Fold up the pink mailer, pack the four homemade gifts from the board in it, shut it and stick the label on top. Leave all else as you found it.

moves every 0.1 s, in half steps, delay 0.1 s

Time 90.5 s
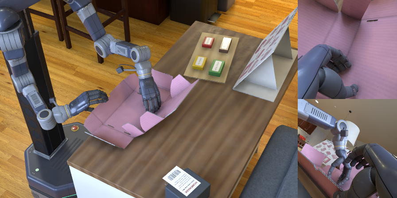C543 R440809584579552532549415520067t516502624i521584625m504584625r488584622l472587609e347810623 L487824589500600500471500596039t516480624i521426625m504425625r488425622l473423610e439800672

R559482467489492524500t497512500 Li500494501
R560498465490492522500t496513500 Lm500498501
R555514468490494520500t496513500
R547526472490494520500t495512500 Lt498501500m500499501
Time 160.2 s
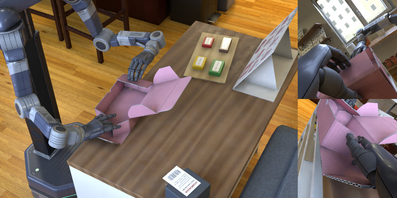C543 R440829553531591528572458556000t557603574i527644596m500589624r470627613l459622585e362808579 L473807618469571437532570564064t515502626i521424625m504422625r488425622l473423609e434807696

Rm507501502 Lt500496500i500501500r500501500
Ri493491509m508502502 Ll500501500
Ri497495504m507501502 Lt500496500i500502500m500502500r500502500l500502500
R496508505497498503500i501501499m503499501 L498502499502500499500
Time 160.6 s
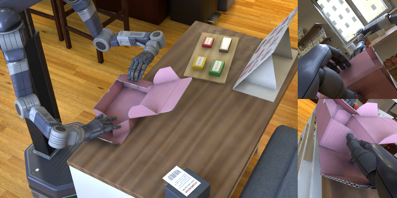C543 R440829553530591527572459556000t557603574i520635606m507593626r470627613l460622585e362808579 L473807618469571437532570564062t516501625i521425625m504422625r488426622l473424609e434807696

R496514507496496507500i503504497m498497500 L496504501507500496500t500495501i500502500
R498518508495494509500i502504496m493493498 L496506501510500494500i500502500m500502500r500502500l500502500
Rm493491498 L498506501509500496500t500495500
Rm494487499 L499506502507500496500
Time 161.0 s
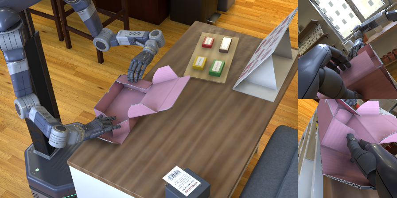C543 R440830553529592526572461558000t556603574i522638603m506596625r470628612l459623584e362808579 L472808618471575441534566567059t516500626i521427625m504424625r488429622l473427609e434807696

R501516502498498508500i502502499r497498501 L499506502507500496500
Ri503502499m497488500 L499504502505500497500t500496500i500502500m500502500r500501500l500501500
Ri503501500 Lt500496500i500503500m500503500r500502500l500502500
Ri503499501m498489500
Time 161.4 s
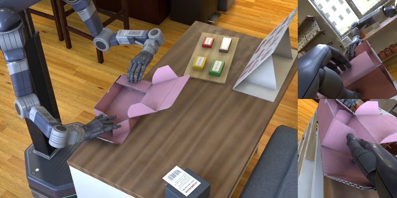C543 R440830553529592527572461558000t556603574i524640601m502595624r470628612l459623583e362808579 L472809619473578444535562570054t516496625i521428625m504426625r488430621l473428609e434807696

Ri502497503m499490500r497497501 Lt500496500i500503500m500503500r500502500l500503500
Lt500495500r500502500
Ri500497502 Li500503499r500502500l500502500
Ri499498501m500491501r497500499l506499501 Lt500494500i500503499m500503499r500503500l500502500
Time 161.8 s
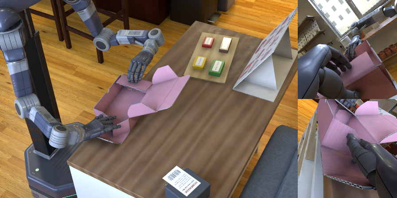C543 R440830553529592527572461558000t556603574i524638603m502595623r471626613l459624583e362808579 L472809619473578444535562570051t516496625i521430625m504428625r488433621l473431609e434807696

Rr497501499 L493500496505500497500t500493500
Ri499502498r496501499l505499502 L486500492512498495500
Ri499502499m500493501 L484502489519498491500i500502500m500503500r500501500l500502500
Rr497498500 L486504490527498487500t501494500i500503500m500503500r500502500l500503500
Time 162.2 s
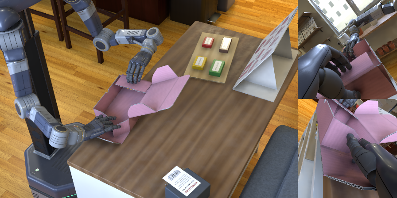C543 R440830553529592526572461558000t556603574i523638603m503595623r470629612l460623583e362808579 L471809618476583449536556574048t515494625i521432625m504430624r488435621l473432609e434807696

Ri500501500r497497501 L491508489531498486500
Ri501500500m500494501 L493510488533500484500t501493500i500502500r500502500
Rm501494501r496501499 L496514486533500484500t500493500i500502500m500501501l499501500
Ri501502498 L496516486533500484500t500495499i500501500
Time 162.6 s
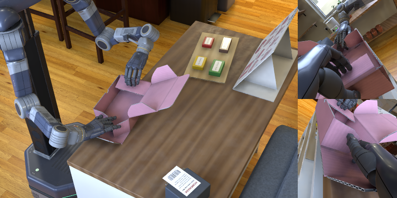C543 R440830553529592526572461558000t556603574i522638603m503595623r470627613l459624583e362808579 L470811616486594470541533585045t515494625i521435625m504433624r488437621l473435609e437806695

Ri502505494r496500499l504498502 L497518489534500482500t500497499
Rm501495501r496497501 L497522489534500482500t499498500i500499501
Ri502505494l504499502 L498518491524500488500i500498500m500499500
Ri502505494 Lt499498500i500498500
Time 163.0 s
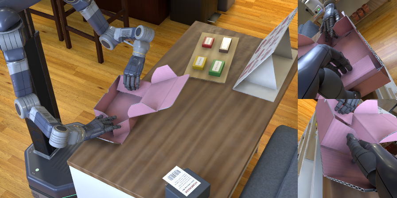C543 R440830553529592526572461558000t556603574i524640601m503595623r469626614l459623583e362808579 L470815615498600495543505590046t516496624i521435625m504433625r488438621l472435609e444802691

Ri502505494r496501498 L500504500502500499500i500499500
Ri501505494m501495501r495502497l504498503 Lt499497500
Ri500504495m501496501 Lt499498500
Ri498501498 Lt499497500
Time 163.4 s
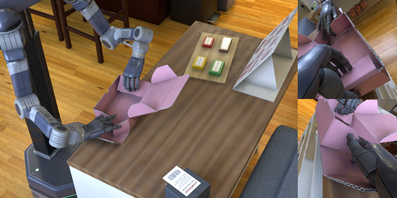C543 R440830553529592526572461558003t556603574i525646594m503595623r469626613l459624583e362808579 L470815615499600496543504590047t516496624i521434625m504433625r488438621l472435609e444802691

Ri498495505r495502497l503498503 L498504501500498500500t499491501i500503500m500501500
Ri499493508l503497503 L494506500500496500500
Ri500494507r495503497 L496508501t500488500i500505499m500504499r500503500l500503500
L496510501501498502500t501487500i500505499m500504500
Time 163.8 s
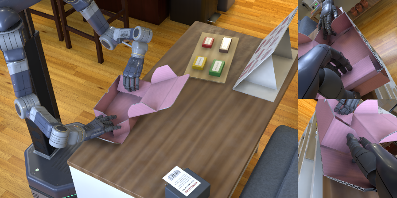C543 R440830553529592526572461558000t556603574i523640601m503595623r469627613l459623584e362808579 L469815615499600496541504591045t514495624i521435625m504434625r488438621l472436609e443802691

L498510501t502486500
R498514506i500498502m502496502r495502497 L499510504t503485500i500504499
Ri501498502 L499510504t503484499r500502499
Ri501498503r495502497 L499510504t503485499i500504499m500502499
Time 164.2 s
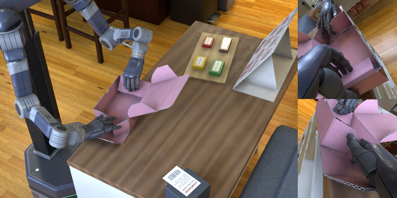C543 R440830553529592526572461558000t556603574i523638603m503596623r469627613l459623584e362808579 L470816616499600497541503591039t514491624i521438625m504436625r488440622l472438609e443802692

Ri501498503m502497502 L499510504t503485499i500505499m500503499
L499508504t503485499
Ri501500500 Lt503480498i499510498m500507499l500505500
Ri501505495 Lt503480498i499512498m500507499r500502500
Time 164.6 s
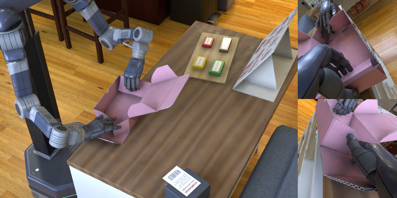C543 R440830553529592526572461558000t556603574i523635606m504596623r469627613l459623584e362808579 L470817617499600497541503591034t515488624i521439625m504438625r488441621l472439609e442803692

Lt503478497i499512497m500508499r500501500l500505500
Ri501505494r495503497 Lt503478497m500504499
Ri501505494m502499502 Lt503477496r500501500
Ri501505494
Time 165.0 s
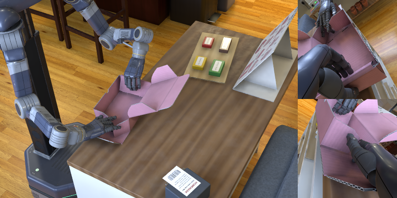C543 R440830553528592526572462558000t556603574i523640601m504596623r468628612l459623584e362808579 L470817617499600497541503591025t515485624i520446624m504444624r488442621l472444609e442803692

Lt504476496i500507497
Ri500505494r495501498 L497506497t504474495i500509496m501502499r500501500
Ri500502497m502498501l503499502 L500506500t504474494r500502500
Ri499498502 L501506502t503473494i499509496m500502499
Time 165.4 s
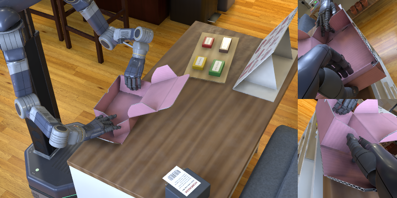C543 R440830553528592526572462558003t556603574i524646594m504597623r468628612l459623584e362808579 L471817618499600497541503591021t515482624i521446624m504445624r488444621l472444609e442803693

Ri499493508 L501506502i499510496m500503499r500502499
L499506504t503471493i499516495m500508498r500502499l500504500
L501506504t503472492i499517494m500509498l500506500
Ri500498502 L501506504t503471492i499519493m500510498l500506500
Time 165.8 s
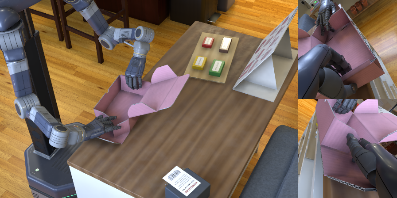C543 R440830553529592526572462558000t556603574i523640601m504597623r468629612l458623584e362808579 L471817619499600497541503591012t516476623i521449625m504448624r488446620l472448609e442803693

Ri501498503r496500499 L500508506t503472491i498518492m501508497
Ri501497503 L502508507t504472491i500518491m501508496
Ri502497503 L504508507t504472490i500519490m501508495r500501500
Ri502498502l504499502 L504508509t503472490m500509495l501502499
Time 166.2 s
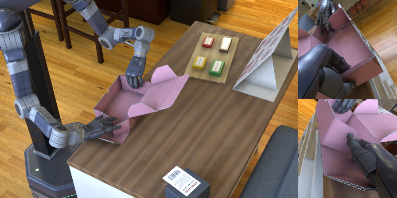C543 R440830553528592526572462558000t556603574i523637604m504597623r468629612l458623583e362808579 L472817620499600497541504591008t516473623i521450625m504449624r488447620l472450610e442803694

Ri502501499r496499499 L505510512500500500500i498520489
Ri501503498m502497502 L505510512t504472490i499522489m501510495r500501500
Ri501504496 Lt504471489i498522488
Ri500503496r495501499
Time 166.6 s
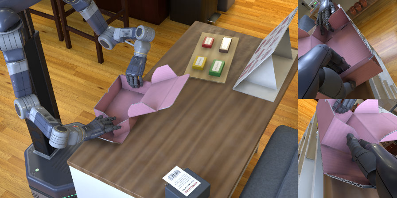C543 R440830553528592526572462558001t556603574i524640602m505599623r469628612l458624583e362808578 L472817621499600496542504591007t515472623i521450625m503449625r488448620l472451609e442803694

Ri499503497 Lt504469488i498523487m502511494r501502500
Ri499505494m501494501r495501498 Lt504468487i497524487
Ri499505494
Ri504505494r499502498l502498502 Lm499512493r500502499l501503499
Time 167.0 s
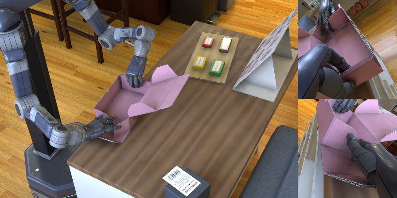C543 R440830553528592526572462558003t556603574i523642599m506600623r468628612l458624583e362808578 L472817621499600496542504591007t516472623i521450625m507449625r488449620l472451609e442803694

Ri504504495r496513487
Ri504502497m501494501r495513487
Ri504503495r493512486l502499501
Ri505503494m501493502r491510485
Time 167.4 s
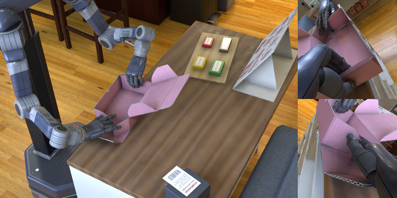C543 R440831553528592526572462558005t556603574i526646594m506601623r468638603l458623583e362808579 L472817621499600496542504591007t516472623i521450625m503450624r488449620l472451609e442803694

Ri505501497m501492502r489508486l502500501
Ri504496504r487506486
Ri501491511r486502491
Ri499495508r487498496
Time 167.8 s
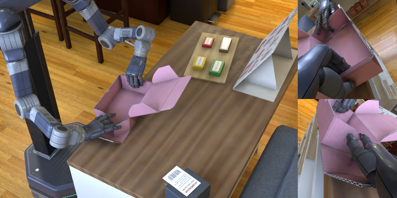C543 R440830553528592526572462558005t556603574i529646592m506600623r466644596l457624582e362808578 L472817621499600496542504591007t516472623i521450625m503450624r488449620l472451609e442803694

Ri497496506m501492501r487495500l504498502
Ri497495506r489491505
Ri498496505r489491505 Li497524486m502511494r500502499l501502499
Ri500499502r489491505
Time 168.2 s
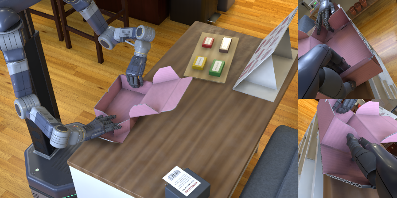C543 R440830553528592526571462559002t556603574i524640601m506599623r465642598l457623583e362808578 L472817621499600496542504591007t515472623i521450625m502450624r488449620l472451609e442803694

Ri503503497r490491505l504500501
R499498504i505505494m502493501
R498480506i507504494r491491506
R498458506i507504494
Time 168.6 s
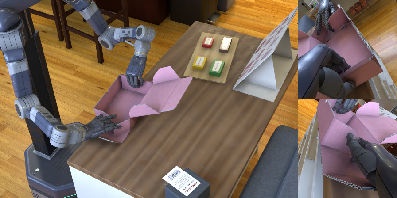C543 R440829554527593526572463559001t556603574i527644597m507594624r464639601l456622585e362808578 L472818621499600497542504591007t515472623i521451625m502450624r488449620l472451609e442803694

R499440504i506504494m496496500r493492505l509502499
R498428501i502505494r494493504
R494420498i498505493m496498500r494496502
R495440496i495499501r493498500 Ll499500500
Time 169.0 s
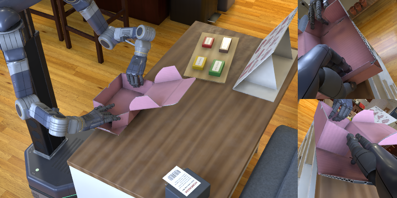C543 R440816555525594526572465560001t556603574i532647592m504590624r467636605l459621586e363806576 L472817621499600496542504591008t515474623i521452624m502450624r488450620l472452609e442803694

R497472495i496496506r490499498 Lt504464486i498521488m503511494l501500500
Rr487503492l506502498
Rr485507486
Ri499499501r485508485
